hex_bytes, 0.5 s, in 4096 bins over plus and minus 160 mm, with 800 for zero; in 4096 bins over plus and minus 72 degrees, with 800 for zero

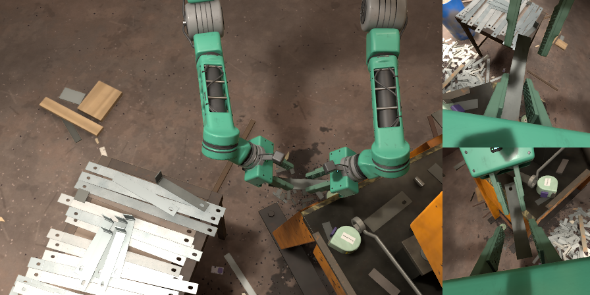R 118 1205 498, 70 70 -9, -8 -5 -100, 48. L 165 1236 491, -70 71 2, 8 5 100, 29. Base. Camera 1895, -4 90 44, 100 5 0

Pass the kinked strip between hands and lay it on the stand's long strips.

7F180483A80080080089D8147FE804800800800FEB800800800
